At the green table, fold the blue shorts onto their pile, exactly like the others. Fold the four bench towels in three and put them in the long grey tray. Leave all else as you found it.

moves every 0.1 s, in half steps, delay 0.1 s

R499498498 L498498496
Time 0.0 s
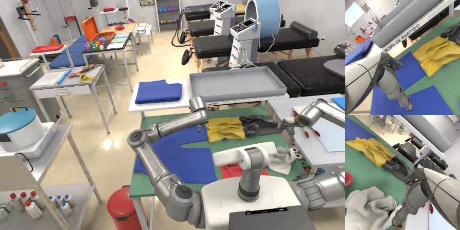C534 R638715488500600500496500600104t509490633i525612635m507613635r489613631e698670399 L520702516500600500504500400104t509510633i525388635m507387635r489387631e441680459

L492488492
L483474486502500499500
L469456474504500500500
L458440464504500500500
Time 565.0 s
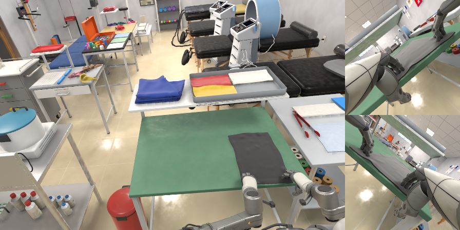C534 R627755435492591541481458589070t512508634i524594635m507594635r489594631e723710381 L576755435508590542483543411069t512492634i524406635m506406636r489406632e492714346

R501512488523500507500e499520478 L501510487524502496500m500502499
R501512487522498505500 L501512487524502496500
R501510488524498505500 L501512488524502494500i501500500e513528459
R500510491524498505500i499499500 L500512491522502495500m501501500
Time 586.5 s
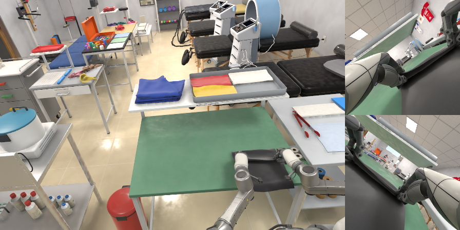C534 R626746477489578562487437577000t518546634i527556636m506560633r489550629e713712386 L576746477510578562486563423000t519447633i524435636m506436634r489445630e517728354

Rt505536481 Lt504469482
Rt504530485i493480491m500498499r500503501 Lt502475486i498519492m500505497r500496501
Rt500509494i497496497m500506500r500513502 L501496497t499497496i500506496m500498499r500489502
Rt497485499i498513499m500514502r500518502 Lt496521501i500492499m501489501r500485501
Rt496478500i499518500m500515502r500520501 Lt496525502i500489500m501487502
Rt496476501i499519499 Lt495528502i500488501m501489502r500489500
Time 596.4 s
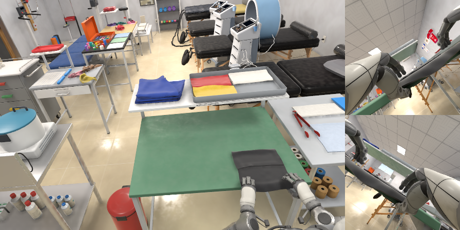C534 R625754439479553582487415551038t514523634i525576635m506577635r488576631e720724366 L576754438520553582487585448039t514479634i525424635m507424635r489424631e494717341

R502496495t501504500i500496500m500496500r500495500 Lt501496500i500505500m500505500r500505500
Rt501504500i500496500m500496500r500495500 L500496496t501495500i500505500m500505500r500505500
R500498496t501504500i500496500m500496500r500495500 Lt501495500i500505500m500505500r500505500e498494505
R500498496t501504500i500496500m500496500r500495500 L500498496t501496500i500505500m500505500r500505500
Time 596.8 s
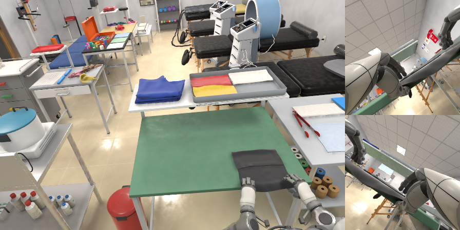C534 R625753438479553582487415551028t515527634i525571635m506572635r488570631e721724366 L576753437520553582487585448027t515474634i525431636m507431635r489430631e493717341

R502498495t501504500i500496500m500496500r500495500 L500498496t501496500i500506500m500505500r500505500
R502498495t501504500i500496500m500496500r500495500 L500498496t501496500i500506500m500505500r500505500
R502496495t501504500i500496500m500496500r500495500 L500496496t501495500i500506500m500505500r500505500
Rt501504500i500496500m500496500r500495500 L500496496t501495500i500506500m500505500r500505500
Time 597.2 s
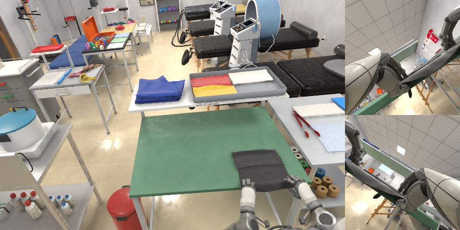C534 R625753437479553582487415551018t516532634i525566635m506566635r489563631e721724365 L576753437520553582487585448015t515469634i525438636m507437635r489437631e493716341

R500498496t501504500i500496500m500496500r500495500 L500498496t501495500i500506500m500505500r500505500
R500498496t501504500i500495500m500496500r500495500 L500498496t501496500i500506499m500505500r500505500
R502498495t501504500i500495500m500495500r500495500 L499498494t501496500i500507498m500505500r500505500
Rt501504500i500495500m500495500r500494500 Lt501495500m500506499r500505500
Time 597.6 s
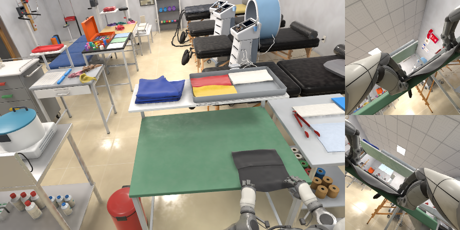C534 R625753437479553582487415551008t516537634i525561635m506561635r489557632e721724365 L576753436520553582487585448004t516464634i525444636m507442636r489443632e493716341

Rt501504500i500494500m500495500 Lt501494500i499504499m500507499r500505500
Rt501504500i500493499m500495500 Lt501493499m500503498
Rt501506500i500495499m500495500 Lt502484495i497508497m499507496
Rt501504500i499498499m500494500 Lt504470488i495516493m499512494
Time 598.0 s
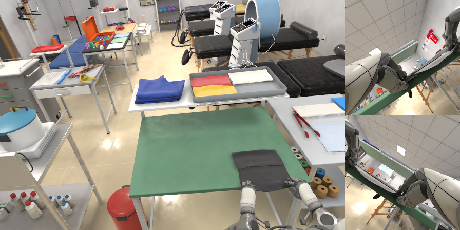C534 R626753437479553582487415551003t516538635i526558637m506557636r488554632e721724365 L575753436520553582487585448002t516463635i526446636m507443637r489448632e493716340

Rt502516495i497488496m500495497 Lt505461481i494522490m498516493
Rt504530488i495480492m500490494 Lt505462481
Rt505540480i493473488m499487492 Lt505462481m500516492
Rt505538481 L500504500500500500500t505462481
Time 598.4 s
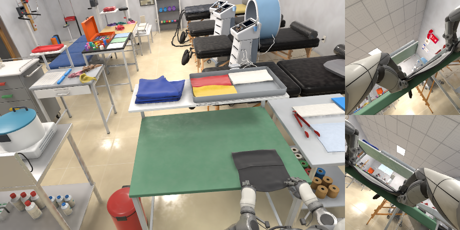C534 R626752437479552583487415551000t517542635i527557637m507556636r488552632e721724365 L576752436520553582487585449000t517461635i525448635m501444637r489450631e493716341

Rt505537481i492475488 Lt505462481m504514493r500499500
Rt505537480 Lt505462481
Rt505537481 Lt505462481m501515492
Rt505537481 Lt505461481
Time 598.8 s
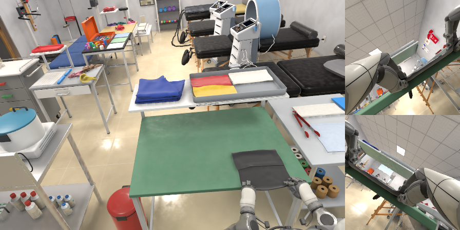C534 R625752437479552583487415551000t517543634i527557637m504555636r488552632e721724365 L575752436520553583487585449000t517461635i525448635m509444637r489448632e493716341

Rt505536481 Lt505461481
R501502497t505536481 L501500497t505461481i494521490
R502498495497500497500t505536481 L499496494496500500500t505462481
R502490490495500498500t505536481 L500490489494500501500t505462481
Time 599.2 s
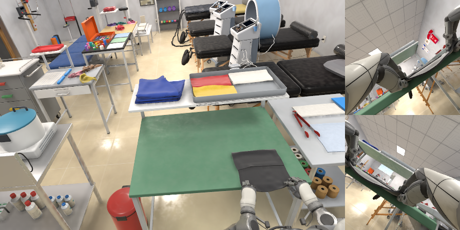C534 R625752436479553582487415551000t517543634i527557637m504555636r489552632e722724365 L576752436520553583487585449000t517460635i525448635m502445636r489449631e492716340

R502482484492500497500t505536481 L502482484492500501500t505462481
R502478479490500498500t505536481 L501476482492500501500t505462481m503511494
R502476479490500498500t505536481 L502474479492500501500t505462481
R502476479492500497500t505536481e510494502 L502474479493500503500t505462481
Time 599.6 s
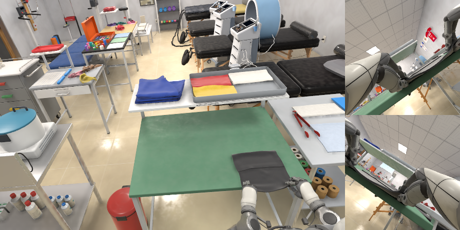C534 R626749433480558579486419556000t517543634i527557637m504555636r489552632e724723363 L576749433519558579486581444000t517460635i526447635m503448635r489452630e490714338

R502476479492500497500t505536481 L502476479493500503500t505462481
R502478479493500499500t505536481 L502478479492500501500t505462481
R502478479493500499500t505536481 L502478479492500501500t505462481
R501478478490502498500t505536481 L503478477492498501500t505462481
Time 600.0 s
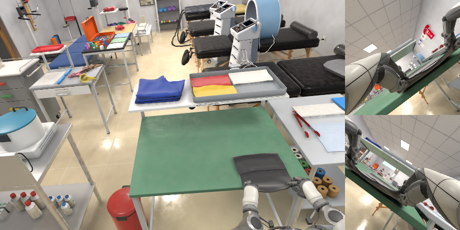C534 R626744429481563575485422561000t517543634i527557637m504555636r489552632e726723363 L576744428519563575485577439000t517460635i526447635m503449635r489452630e487712336

R501480478490502498500t505536481 L503480477490498502500t505462481
R501480478490502498500t505536481 L504480479490498502500t505462481
R501480478489502496500t505536481 L502478479490498502500t505462481
R501480478489502496500t505536481 L501480478490498502500t505462481e491486504
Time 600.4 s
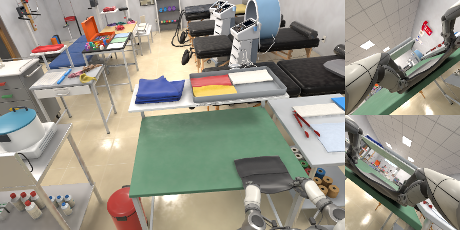C534 R626740424483569570484427567000t517543634i527557637m504555636r489552632e726723362 L576740424517569571484573433000t517459635i526447635m503449635r489452630e485711334

R501480478490502498500t505536481 L502480475490498502500t505463481
R500480476490502498500t505536481 L503480477490498502500t505463481
R500480476490502498500t505536481e495502504 L503482477488500503500t505463481
R500482476488502499500t505536481e494500507 L502482475489500505500t505463481
